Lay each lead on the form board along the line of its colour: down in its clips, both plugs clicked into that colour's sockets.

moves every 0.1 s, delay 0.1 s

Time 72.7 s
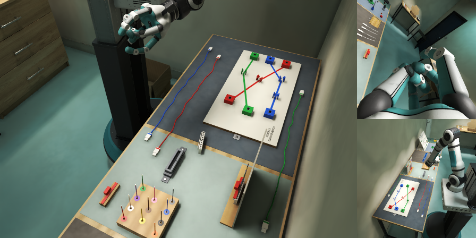C547 R461602421429516432432511573019t500528600i526491647m505489621r495489621l474491647e482502505

R545519520502494490500m484497483r516497483
R544520519503494490500m484497483r516497483
R544519519503495490500m484497483r516497483
R544519519503495490500m484497483r516497483
R544519519503496490500m484498483r516498483
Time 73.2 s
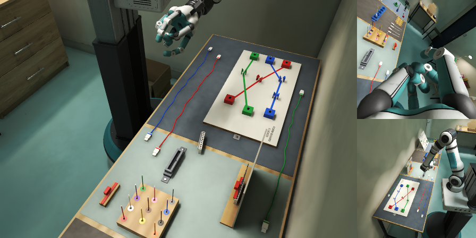C547 R488614432442532425427522565021t500528600i526491647m506488618r495487617l474491647e493503511

R543519519503497490500m484498483r516498483
R544519518503497489500m484498483r516498483
R543519518503498489500m484498483r516498482
R543519518502498489500
R543520518503499488500m484498482
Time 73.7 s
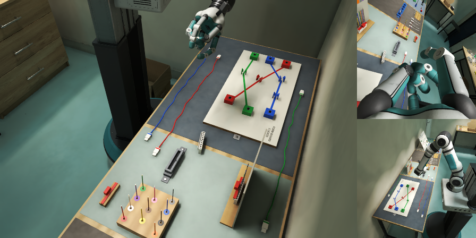C547 R513625443454546424429532563022t500529600i526491647m506487616r495487616l474491647e504506515

R543519519503500488500
R543519518503501488500
R544519518503501488500
R543519518504502487500
R543519518504503487500
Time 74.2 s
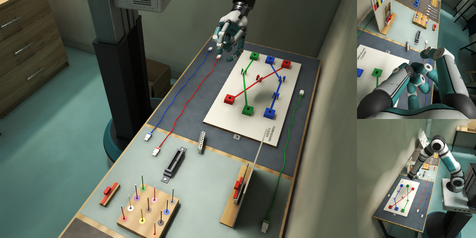C547 R536635452464557427437543565022t500529600i526491647m506487616r495487616l474491647e513511518

R543519518504503487500
R543519518504503487500
R543518518504504487500
R543519518505505487500r516498483
R543519518505505487500
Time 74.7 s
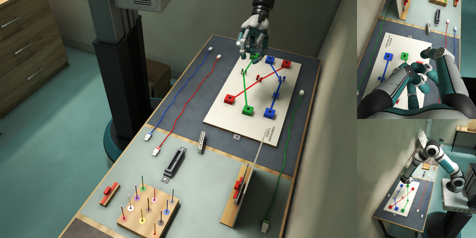C547 R563648464475571434455552573022t500529600i526491647m506487616r495486615l474491647e524520522

R543519518505505486500
R543519518505505486500
R543519517505506487500
R543519517506506487500
R543518517506506486500
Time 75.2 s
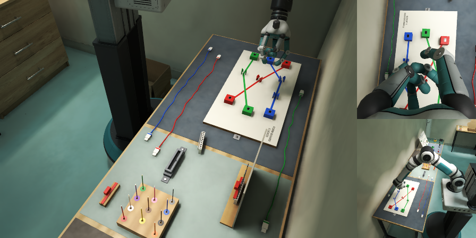C547 R588659474487581443476553581022t500529599i526491647m506487616r495486615l474491647e534530524

R544518517506507486500
R543520516506507487500
R539521509505505490500
R536522501503503493500
R531523493
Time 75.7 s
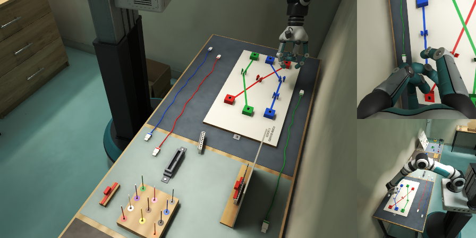C547 R609669482498588452496548588022t500529600i526491647m506487616r495486615l474491647e540541525

R526521490501500498500
R514512492
R503503497500500499500
hold
hold
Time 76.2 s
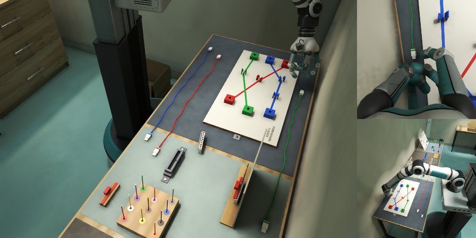C547 R621678480500588453499547588022t500529599i526491647m506487616r495486615l474491647e545555524

R499499499
hold
R499499498
hold
hold
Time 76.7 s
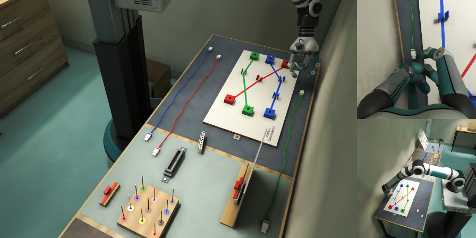C547 R621678479501588453499547588022t500529599i526491647m506487616r495486615l474491647e545555523

hold
R501510492500501500500
R504522485
R505527483500501500500
R505525485500501500500
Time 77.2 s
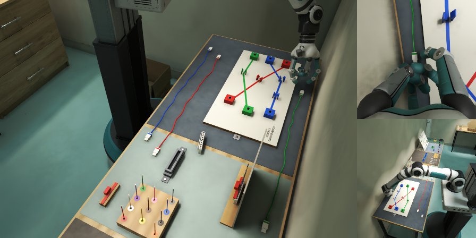C547 R623686474499588453500547588022t500529599i526491647m506487616r495486615l474491647e547564521

R503521491
R501518496
R500513499
R499509500
hold
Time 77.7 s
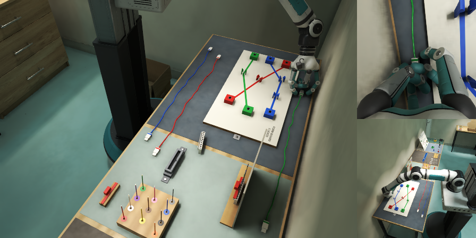C547 R624695472499588453501547588022t500529599i526491647m506487616r495486615l474491647e548574519

R499500500
Ri499501500
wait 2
Rr516498483
hold
R498499500i501500500
hold
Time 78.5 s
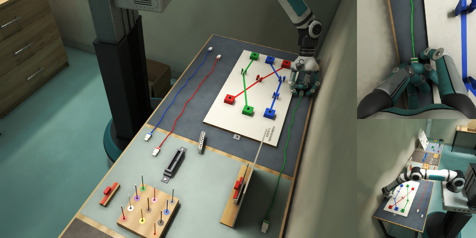C547 R624696472499588453501547588022t500529599i525492647m506487616r495486615l474491647e548575520

hold
Ri502501500
Ri503501500
hold
R499497500i504501501
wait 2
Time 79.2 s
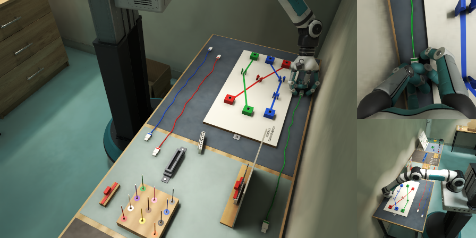C547 R624695472499588453501547588022t500529599i527492647m506487616r495486615l474491647e548574520

Ri501501502
Ri500500502
Ri498500501
R499499499i497500499r516498482
R499498499i497500498
Ri499500498
hold
Ri502500501
Ri502500501
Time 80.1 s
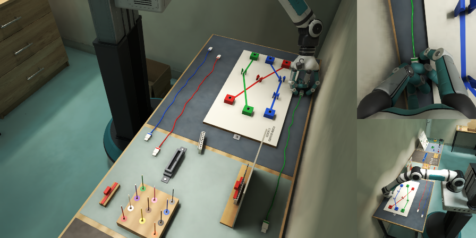C547 R624695472499588453501547588022t500529599i524492646m506487616r495486615l474491647e548574520

hold
Ri490503501l510504501
Ri485505496l515505497
Rt500499501i483505494l516505495
Ri482506491l518506491
Ri482505490l519506489
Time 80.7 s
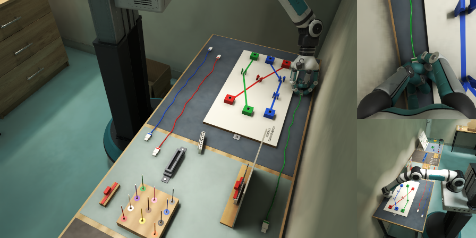C547 R624695472499588453501547588022t500529599i514496645m506487616r495486615l485495646e548574520

Ri481505488l520505487
R498499500l519503488
Rl518501488
Ri483503489l516500490
hold
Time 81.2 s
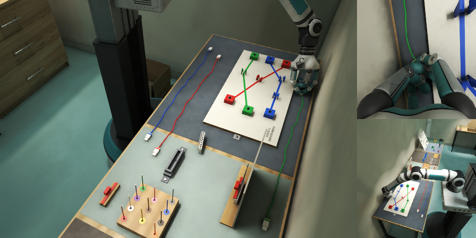C547 R624694472499588453501547588022t500529599i511498644m506487616r495486615l488499644e548573520

hold
hold
R497493500503500500500
R494483501506500501500
R489469503511498501500
R483458506515497501500
